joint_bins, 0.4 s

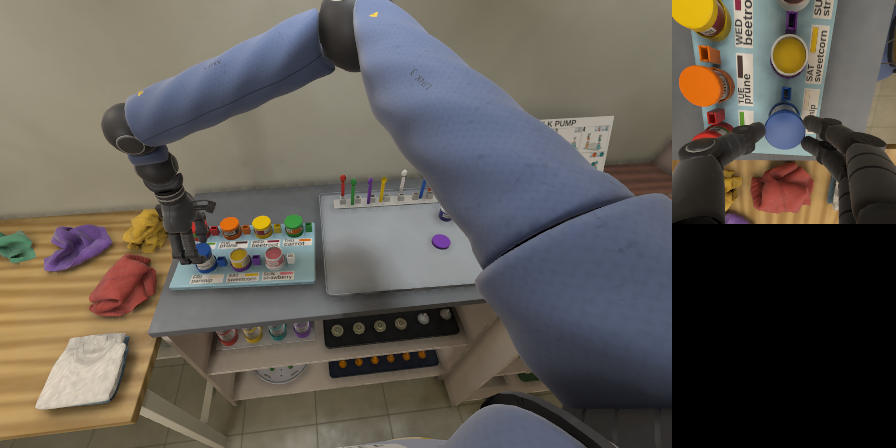R joints 102 -1 -112 89 -67 12 12, 719 206 101, -1 1 -100, -98 21 1, 48, tips 0 -36 177, 15 34 178, -15 35 178. Torso joints 763. Base. Head -15 46. Camera 136 -23 719, 67 -18 -72, -26 -97 0

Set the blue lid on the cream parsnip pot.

124 127 126 127 130 124 128 55 128 128 128 128 128 128 128 128 128 128 128 128 128 128 128
